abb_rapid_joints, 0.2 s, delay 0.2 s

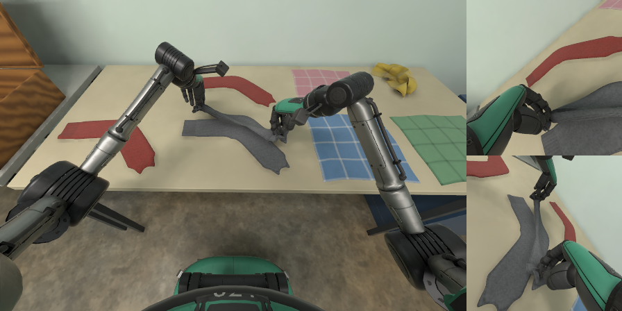R joints 32 28 -17 116 42 -87 -3, 510 -140 849, -1 0 -100, 81 59 -1, 0, tips 15 49 121, 23 58 126, 4 55 125, -12 50 122, -27 52 109. L joints 56 20 -38 88 20 -84 36, 639 116 850, 0 1 -100, -100 -3 0, 0, tips 18 -49 121, 23 -59 126, 5 -54 125, -12 -51 122, -28 -53 109. Torso joints 201. Base. Head 0 45. Camera 156 0 1237, 57 0 -82, 0 -100 0
T_ROB_R: MoveAbsJ [31.8,27.5,-17.3,115.6,41.6,-87.3,-3.3], vmax, fine, tool0;
T_ROB_R: g_MoveTo 0.0;
T_ROB_R: Set_thumb [15.4,49.3,120.5];
T_ROB_R: Set_index [22.5,57.5,126.1];
T_ROB_R: Set_middle [3.8,54.9,124.7];
T_ROB_R: Set_ring [-12.3,50.1,121.8];
T_ROB_R: Set_little [-27.4,51.6,109.3];
T_ROB_L: MoveAbsJ [56.1,19.8,-38.2,88.0,20.2,-84.0,36.0], vmax, fine, tool0;
T_ROB_L: g_MoveTo 0.0;
T_ROB_L: Set_thumb [18.0,-48.8,120.6];
T_ROB_L: Set_index [22.9,-59.3,126.0];
T_ROB_L: Set_middle [4.9,-54.0,124.6];
T_ROB_L: Set_ring [-12.3,-50.8,121.7];
T_ROB_L: Set_little [-27.9,-52.9,109.3];
Set_torso [200.8];
Set_base [0.0,0.0,0.0];
Set_head [0.1,45.0];

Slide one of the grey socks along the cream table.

T_ROB_R: MoveAbsJ [27.4,27.9,-18.2,119.3,39.4,-85.8,-1.7], vmax, fine, tool0;
T_ROB_R: Set_thumb [21.2,80.1,100.0];
T_ROB_R: Set_index [19.2,31.6,113.7];
T_ROB_R: Set_middle [4.8,43.8,119.3];
T_ROB_R: Set_ring [-12.4,50.5,121.1];
T_ROB_R: Set_little [-27.3,52.0,109.3];
T_ROB_L: MoveAbsJ [51.8,22.7,-37.7,92.9,20.1,-83.8,37.0], vmax, fine, tool0;
T_ROB_L: Set_thumb [21.3,-79.4,99.7];
T_ROB_L: Set_index [19.0,-32.9,113.5];
T_ROB_L: Set_middle [5.0,-43.5,118.8];
T_ROB_L: Set_ring [-12.3,-51.4,121.7];
Set_base [-0.1,-0.2,0.0];
